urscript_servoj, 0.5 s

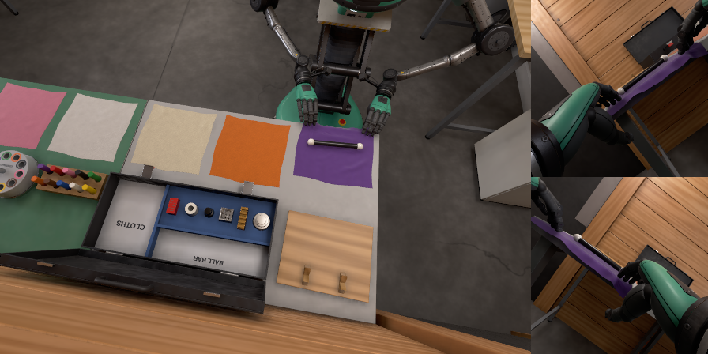R joints -14 34 -28 119 -71 -24 90, 441 -109 781, 70 18 -69, 67 17 72, 70, tips 15 4 125, 21 89 125, 4 89 126, -12 90 122, -28 91 108. L joints 43 56 -93 119 -60 -61 114, 445 104 781, 70 -18 -69, -67 18 -72, 69, tips 15 -4 125, 21 -89 126, 4 -89 125, -12 -90 121, -28 -91 108. Torso joints 233. Base. Camera 1038 -200 1687, -35 -4 -94, -16 99 1
servoj([-0.2392, 0.5850, -0.4974, 2.0845, -1.2438, -0.4189, 1.5744]) # right
rq_move(70) # right
set_thumb([0.015, 0.004, 0.125]) # right
set_index([0.021, 0.089, 0.125]) # right
set_middle([0.004, 0.089, 0.126]) # right
set_ring([-0.012, 0.090, 0.122]) # right
set_little([-0.028, 0.091, 0.108]) # right
servoj([0.7432, 0.9856, -1.6244, 2.0687, -1.0556, -1.0596, 1.9871]) # left
rq_move(71) # left
set_thumb([0.015, -0.004, 0.125]) # left
set_index([0.021, -0.089, 0.126]) # left
set_middle([0.004, -0.089, 0.125]) # left
set_ring([-0.012, -0.090, 0.121]) # left
set_little([-0.028, -0.091, 0.108]) # left
set_torso([0.233])
set_base([0.000, 0.000, 0.0000])

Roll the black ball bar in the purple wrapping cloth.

servoj([-0.2405, 0.5981, -0.4987, 2.1038, -1.2062, -0.4296, 1.5433]) # right
rq_move(71) # right
set_little([-0.027, 0.091, 0.109]) # right
servoj([0.7451, 0.9950, -1.6200, 2.0891, -1.0418, -1.0601, 1.9695]) # left
rq_move(73) # left
set_index([0.021, -0.088, 0.126]) # left
set_middle([0.004, -0.088, 0.126]) # left
set_little([-0.028, -0.092, 0.108]) # left
